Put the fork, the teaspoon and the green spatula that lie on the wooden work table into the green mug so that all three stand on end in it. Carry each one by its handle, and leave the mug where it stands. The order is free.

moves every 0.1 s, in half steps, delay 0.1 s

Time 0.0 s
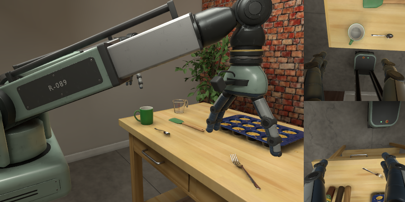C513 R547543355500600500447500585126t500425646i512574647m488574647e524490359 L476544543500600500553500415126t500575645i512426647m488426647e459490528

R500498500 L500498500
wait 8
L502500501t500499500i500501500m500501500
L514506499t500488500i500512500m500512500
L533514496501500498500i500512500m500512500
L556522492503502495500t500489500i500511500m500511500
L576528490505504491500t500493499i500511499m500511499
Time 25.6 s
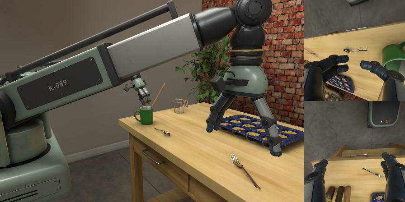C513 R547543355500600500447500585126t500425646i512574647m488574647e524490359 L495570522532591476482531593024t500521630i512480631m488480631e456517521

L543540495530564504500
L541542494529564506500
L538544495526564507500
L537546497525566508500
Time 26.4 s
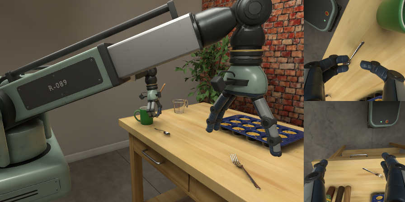C513 R547543355500600500447500585126t500425646i512574647m488574647e524490359 L507588520511599488552505585024t500521630i512480631m488480631e479528515

L512568500508524502500
L505554499
L500534500
L500514500500500500500
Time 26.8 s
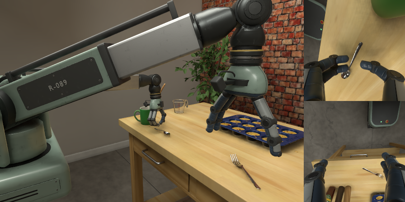C513 R547543355500600500447500585126t500425646i512574647m488574647e524490359 L509598520509599490561503579024t500521630i512480631m488480631e482536514

hold
hold
hold
L501504494
L507510485
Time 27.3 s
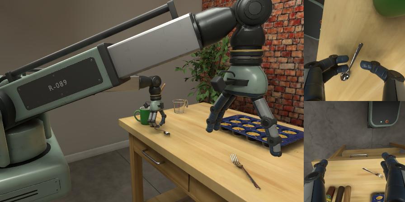C513 R547543355500600500447500585126t500425646i512574647m488574647e524490359 L509599520508599490561503580024t500521630i512480631m488480631e482537514

L511516478
L511518478502500501500
L506522483
L499522486
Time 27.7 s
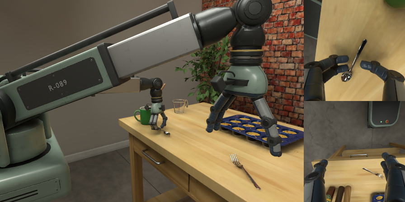C513 R547543355500600500447500585126t500425646i512574647m488574647e524490359 L510602516508599491561503580024t500521630i512480631m488480631e483539510

L487516487
L476508486
L471502482
L472500481
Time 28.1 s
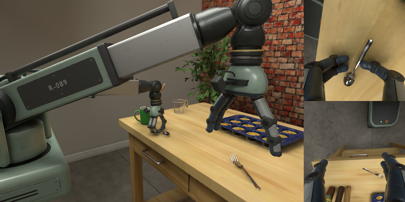C513 R547543355500600500447500585126t500425646i512574647m488574647e524490359 L507604514508599491561502580024t500521630i512481631m488480631e480541508

L476500481
L480498486
L490496501i500499500
L498494515
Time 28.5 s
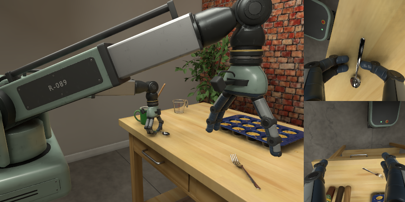C513 R547543355500600500447500585126t500425646i512574647m488574647e524490359 L504604511508599491561502580024t500521630i512481630m488480631e477541505

L497492528
L490494532
L484496527
L480496521
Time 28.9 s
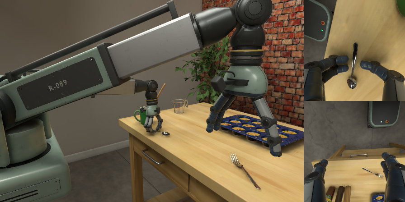C513 R547543355500600500447500585126t500425646i512574647m488574647e524490359 L503603516508599491561502580024t500521630i512480630m488480631e476540509

L485498514
hold
hold
hold
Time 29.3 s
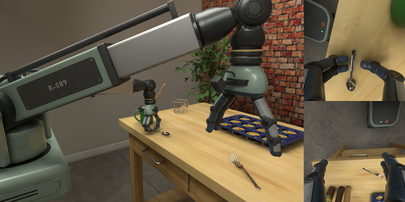C513 R547543355500600500447500585126t500425646i512574647m488574647e524490359 L501603518508599491561502580024t500521630i512480630m488480631e475540511

L497502501500504500500
L497506501498506499500
L497508501
L497506501
hold
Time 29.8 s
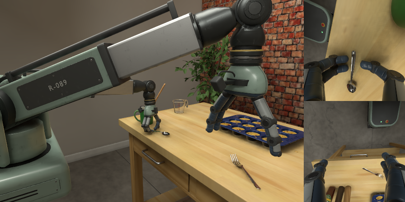C513 R547543355500600500447500585126t500425646i512574647m488574647e524490359 L501604518508599490563503578024t500521629i512480630m488480631e474541511

L499502502
Lt500495500i500504501m500505500
hold
Li500504501m500505500
L500502500t500497500i500504501m500505500
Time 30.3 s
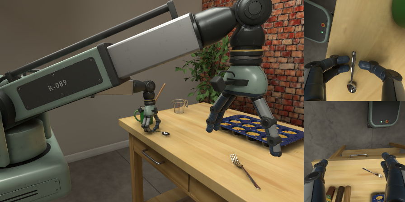C513 R547543355500600500447500585126t500425646i512574647m488574647e524490359 L500604518508599490563503578017t500517629i512483630m488484631e474541511

Lt500497500i500504501m500505500
Li500504501m500505500
Lt500497500i500504501m500505500
Lt500497500i500504501m500505500
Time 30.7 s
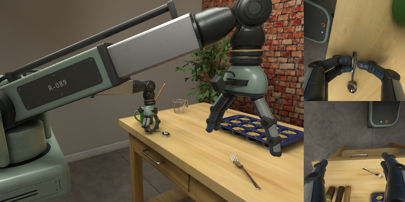C513 R547543355500600500447500585126t500425646i512574647m488574647e524490359 L500604518508599490563503578008t500514629i512488630m488490631e474541511

Lt500496500i500504501m500505500
Lt500496500i500504501m500505500
Lt500501500i500504501m500500499
Lt500499499i500500499m500502498
Lt500497498i500501499m500504497
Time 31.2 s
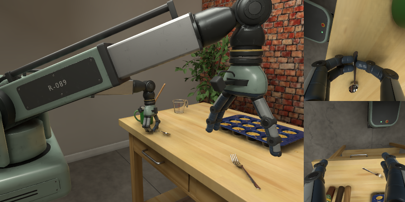C513 R547543355500600500447500585126t500425646i512574647m488574647e524490359 L500604518508599490563503578003t500512630i512492630m488493631e474541511

hold
hold
Lm500503499
L500500500
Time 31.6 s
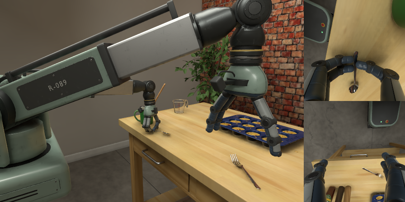C513 R547543355500600500447500585126t500425646i512574647m488574647e524490359 L500604518508599490563503578002t500512629i512491630m488493631e474541511

L500496500
L499492502
L499486502
L499482502
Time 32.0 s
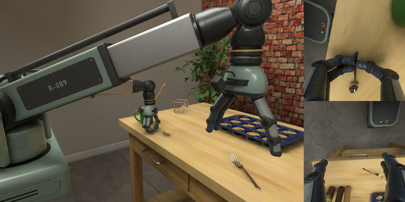C513 R547543355500600500447500585126t500425646i512574647m488574647e524490359 L500604518508599490563503578002t500512629i512492630m488493631e474540511

L500480500
L500478500
L500476500
L500472500
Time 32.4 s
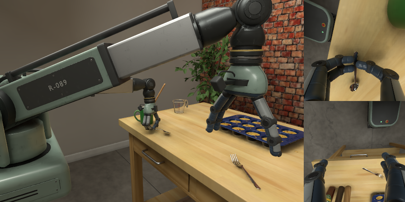C513 R547543355500600500447500585126t500425646i512574647m488574647e524490359 L500601518508599490563503578002t500512630i512492630m488494631e474539511

L500470500
L500468500t500496498i500502500
L499466502
L499470502
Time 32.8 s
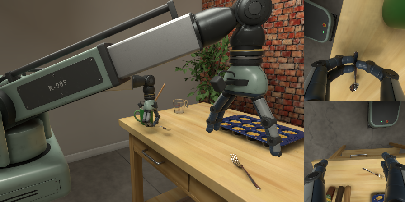C513 R547543355500600500447500585126t500425646i512574647m488574647e524490359 L501596518508599490563503578002t500512630i512492630m488494631e474533511

hold
hold
hold
L500498500
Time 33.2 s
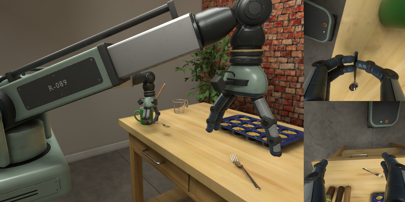C513 R547543355500600500447500585126t500425646i512574647m488574647e524490359 L500593518508599490563503578002t500511630i512492630m488494631e474532511

Lt500496497i500503498m500502500
L500494500
L500480500499498502500
L499462502497492501500
L499442502491482499500
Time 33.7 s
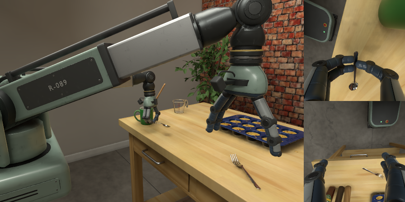C513 R547543355500600500447500585126t500425646i512574647m488574647e524490359 L500591518508599490562503578002t500511630i512492630m488494631e474529511

L495432504487470499500
L491432504482458499500
L488436504478450498500
L485442505475446499500
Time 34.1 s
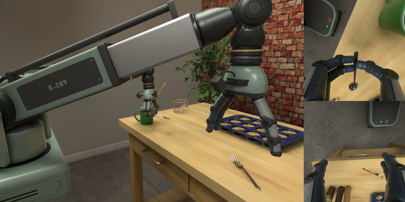C513 R547543355500600500447500585126t500425646i512574647m488574647e524490359 L500582518510598485550508586002t500511630i512492630m488494631e473523514

L483446506474446501500
L480448507473446502500
L477448507473446502500
L474450508472446504500
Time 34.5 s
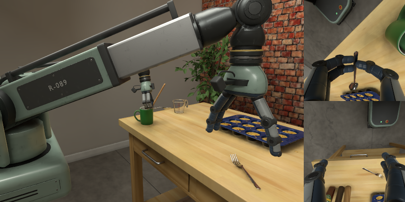C513 R547543355500600500447500585126t500425646i512574647m488574647e524490359 L498572519516595475521522595002t500511630i512492630m488494631e467517519

L472452509472446504500
L469456509469446505500
L466458510469448505500
L463458511468448507500
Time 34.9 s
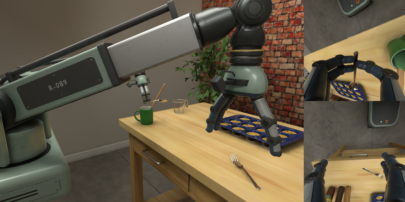C513 R547543355500600500447500585126t500425646i512574647m488574647e524490359 L493564520524591466489537592002t500511630i512492630m488494631e460512525

L462460510467450508500
L459462510467450508500
L456464511464450509500
L453466512464452509500
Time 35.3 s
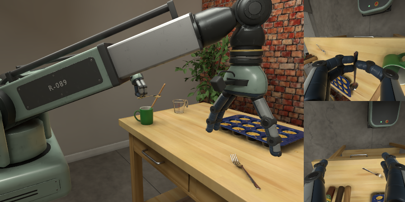C513 R547543355500600500447500585126t500425646i512574647m488574647e524490359 L487557521532585457461552576002t500511630i512492630m488494631e450510530

L453468512464452509500
L453470512463454511500
L452470513462454510500
L451472515461456511500
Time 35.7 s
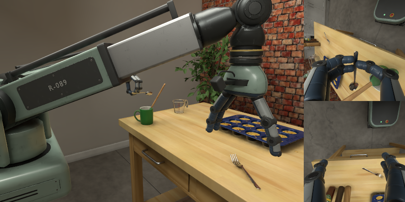C513 R547543355500600500447500585126t500425646i512574647m488574647e524490359 L479552523540577451439563549002t500511630i512492630m488494631e439509534

L450472517460456513500
L453472521460458513500
L455470524458458512500
L461472530455458513500
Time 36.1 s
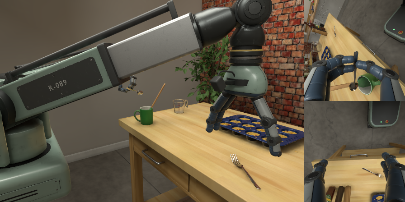C513 R547543355500600500447500585126t500425646i512574647m488574647e524490359 L471546526550567445425565512002t500511630i512492630m488494631e426510540

L466474538455460513500
L479478546454462514500
L492482551454464514500
L508490554452464513500
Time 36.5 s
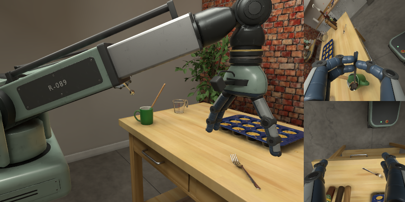C513 R547543355500600500447500585126t500425646i512574647m488574647e524490359 L466542533558556442421557476002t500511630i512492630m488494631e419511548

L519496554451466512500
L528502550451466512500
L535506547451468512500
L539508544450470514500
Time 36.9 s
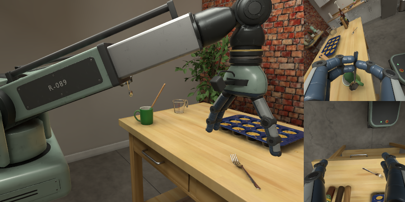C513 R547543355500600500447500585126t500425646i512574647m488574647e524490359 L469541541566544440425539447002t500511630i512492630m488494631e419517557

L544510543448472513500
L555514540448474513500
L567518536452476511500
L576520520463482508500
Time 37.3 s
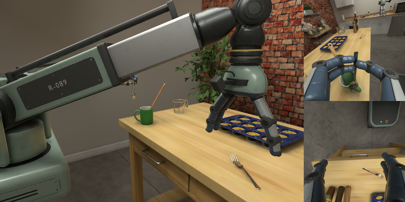C513 R547543355500600500447500585126t500425646i512574647m488574647e524490359 L478543549573531439433514427002t500511630i512492630m488494631e424525564

L578520502475488506500
L567516486487494502500
L550514479
L528508484
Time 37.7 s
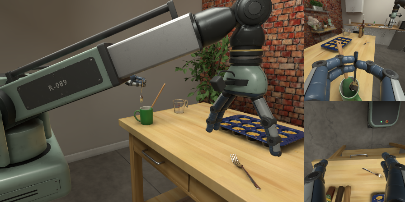C513 R547543355500600500447500585126t500425646i512574647m488574647e524490359 L489546549576525440438501422002t500511630i512492630m488494631e431530564

L512502491
hold
hold
hold
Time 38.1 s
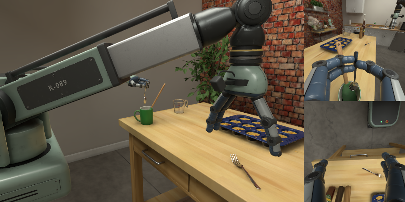C513 R547543355500600500447500585126t500425646i512574647m488574647e524490359 L493547547576525440438500421002t500511630i512492630m488494631e434531562

L498510499
L498522499501500503500
L498538499500500504500
L501550498501498505500
L501564498501498505500
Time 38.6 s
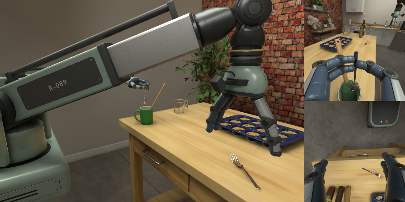C513 R547543355500600500447500585126t500425646i512574647m488574647e524490359 L493551547576526440438500421002t500511630i512492630m488494631e434535562

L499572497
L498578496
L495576497
L495566497
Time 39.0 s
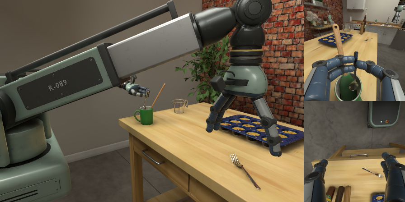C513 R547543355500600500447500585126t500425646i512574647m488574647e524490359 L493564547576528441439499421002t500511630i512492630m488494631e434545561

L497554498
L497540498
L498532499i500501499m500501500
L498520499t500499499m500500501
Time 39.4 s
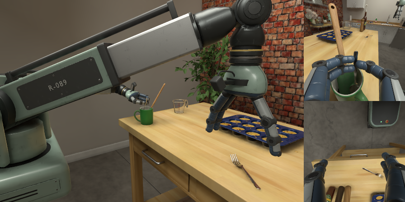C513 R547543355500600500447500585126t500425646i512574647m488574647e524490359 L492573546576528441439499421002t500512630i512492630m488494630e433552561

Lt500501500i500499500m500499501
Lt500503500i500497500m500497501
Lt500505500i500494500m500495500
Lt500505500i500493501m500491500
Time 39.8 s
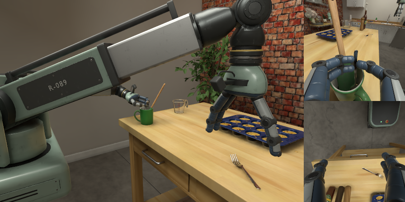C513 R547543355500600500447500585126t500425646i512574647m488574647e524490359 L492575546576528441439499421004t500513630i512491630m488493631e433553561

hold
Lm500495500
Lt500500499
Li500499500
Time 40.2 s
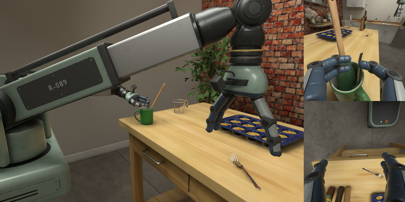C513 R547543355500600500447500585126t500425646i512574647m488574647e524490359 L492575546576528441439499421016t500517629i512484631m488484631e433553561

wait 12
R507506511t500511500i500488500m500488500 L489490507t500505501i500495500m500495500
R514516523500498500500t500512500 L475480518
R525528540500492500500t500511499i500489499m500489499 L458468531t500504500
R534538553501484498500t500508499i500490499m500490499 L448456541
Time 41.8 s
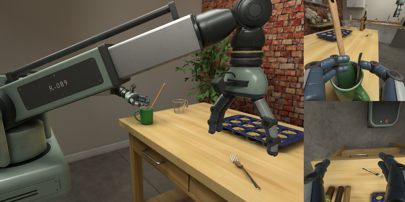C513 R549545357500600500447500585110t500435646i512563647m488563647e526492361 L489573548576528441439499421024t500521630i512480631m488480631e430551563

R543548568501472498500t500506500i500489500m500489500 L432444550500496500500
R550556577503462499500t500506500i500488500m500488500 L423436559500490500500
R555560587503454499500t500506500i500488499m500488499 L414428562503484499500
R558562591504450498500t500507500i500488495m500488495 L411428566503482499500
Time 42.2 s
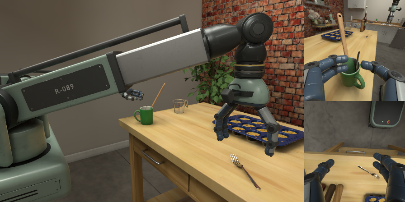C513 R555552367500600501436500577092t500442646i512552647m488552647e531497368 L480565555577528443441499419026t500522629i512479631m488479631e423545568

R559564592504450498500t500508500i500488489m500488489 L406434567503482499500
R558564591504450498500t500509500i500487486m500487486 L404448571503482499500
R558566591502450497500t500509496i500489489m500489489 L401474571503482499500
R558568591502450497500t500509492i500490494m500490494 L401496571503482499500
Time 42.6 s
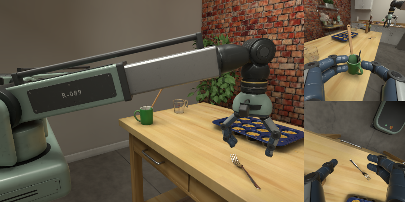C513 R566563382500600502416499555066t500451646i512535637m488535637e541506380 L465554567583529452450501414026t500522629i512479631m488479631e407535573

R556574585504450498500t500509489i500490498m500490498 L410510565503484499500
R553580579504450498500t500512487i500494499m500494499 L421514558501488498500
R543590568503454499500t500511491i500495500m500495500 L440508546501492498500
R534594556501458498500t500508495i500497500m500497500 L456502534
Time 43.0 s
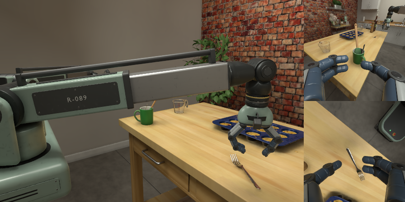C513 R575576397500600504404499528042t500465634i512523631m488523631e550517392 L449555579587529461458502409026t500522629i512479631m488479631e392535579

R524592538501468498500t500506499 L474498520
R515584521501478498500t500505500
R508568510t500505500
R502552504t500506499i500498499m500498499
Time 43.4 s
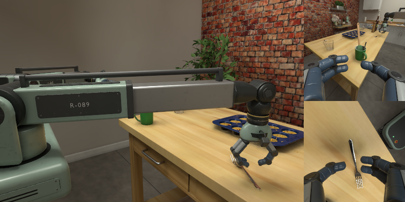C513 R581593405500600505400500506029t500475630i512521631m488521631e556533398 L443555584588529462460503408026t500522629i512479631m488479631e386536582

R500530500t500501499
Rt500503498i500496498m500496498
Rt500500501i500501501m500501501
Ri500502501m500502501
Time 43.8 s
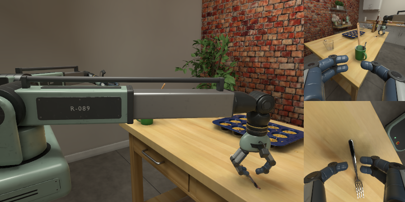C513 R581599405500600505400500505024t500478628i512519630m488519630e556536398 L443555584588529462460503408026t500522629i512479631m488479631e386536582

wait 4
R500496500 L501500498
hold
hold
R501498498
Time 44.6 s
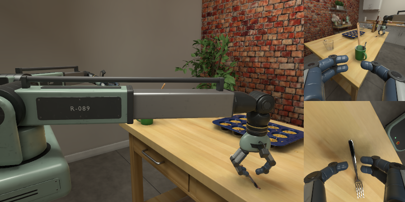C513 R581599405500600505400500505025t500478630i512520631m488520631e556536398 L443555584588529462460503408026t500522629i512479631m488479631e386536582

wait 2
R501508498
R501518498503498499500
R502526497
R501528498
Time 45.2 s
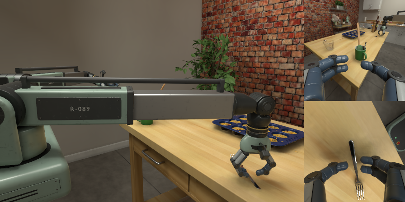C513 R581601405500600506400500505025t500478630i512520631m488520631e556538398 L443555584588529462460503408026t500522629i512479631m488479631e386536582

R501524498
R500518500
hold
R500504500
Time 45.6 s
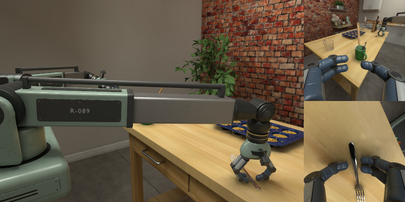C513 R581604404500600506400500504025t500478630i512520630m488520631e556541397 L443555584588529462460503408026t500522629i512479631m488479631e386536582

Rt500506500i500495500m500495500
hold
Rm500495500
Rt500503500i500496501m500495500
